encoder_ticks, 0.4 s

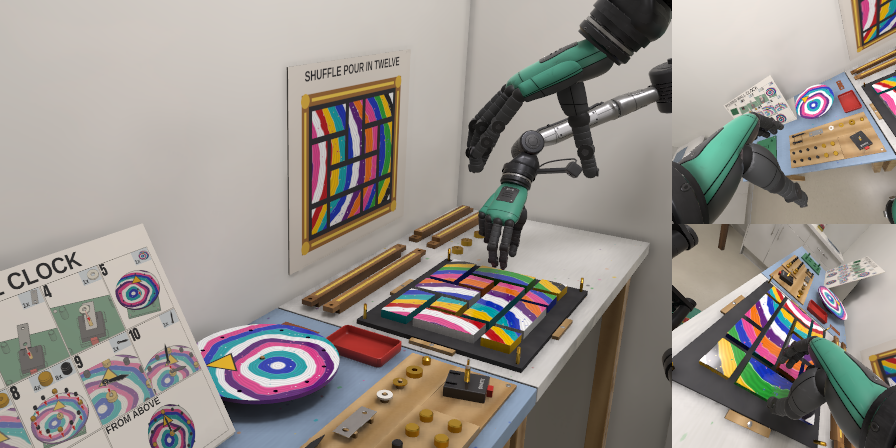R joints 85 76 -103 106 114 -45 -60, 419 -261 66, 1 -1 -100, 30 95 -1, 54, tips 15 12 124, 24 81 125, 7 81 125, -10 40 61, -21 40 55. L joints 45 83 -2 130 86 -96 40, 376 309 387, 0 0 -100, -100 0 0, 96, tips 15 12 123, 21 -106 124, 4 -106 125, -13 -107 122, -28 -104 102. Torso joints 302. Base. Camera 364 1119 574, 26 -91 -32, -96 -28 1
3011,2915,876,3253,3348,1534,1369,54,15,12,124,24,81,125,7,81,125,-10,40,61,-21,40,55,2559,2989,2024,3526,3022,954,2503,96,15,12,123,21,-106,124,4,-106,125,-13,-107,122,-28,-104,102,302,0,0,2048

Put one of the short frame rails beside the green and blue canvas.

3011,2918,876,3250,3348,1537,1376,52,15,16,124,24,78,125,7,78,125,-10,40,65,-21,40,59,2559,2989,2024,3526,3022,953,2503,96,15,12,123,21,-106,124,4,-106,125,-13,-107,122,-28,-104,102,302,0,0,2048
